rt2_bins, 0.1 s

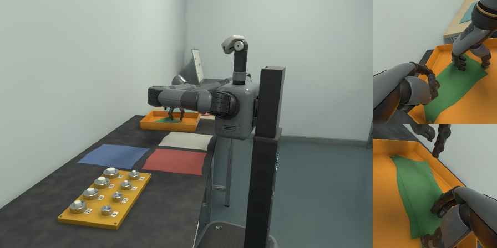R 539 -328 26, 1 1 -100, 91 41 2, 45, tips 17 16 123, 26 77 124, 6 78 125, -15 78 121. L 518 -184 113, 0 -1 -100, -92 40 0, 0, tips 35 -77 94, 30 -110 121, 6 -40 65, -13 -38 59. Base. Camera -244 1351 523, 37 -88 -28, -92 -39 2

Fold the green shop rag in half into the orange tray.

0 128 128 127 127 132 126 135 128 128 128 128 128 128 128 128 128 128 128 128 130 132 131 129 128 138 255 128 128 128 128 128 128 128 128 128 128 128 128 128 128 128
